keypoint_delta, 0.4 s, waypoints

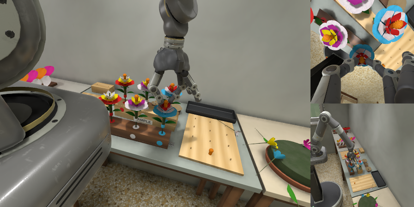R 60 243 479, 0 100 3, 95 -1 32, 18, tips 0 -22 176, 30 114 165, 0 19 178, -30 114 166. Base. Camera 451, 4 49 87, 100 -8 0

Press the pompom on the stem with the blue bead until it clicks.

R500484500496501499504501502t500500500i500509493m500501500r500509492 B500500500
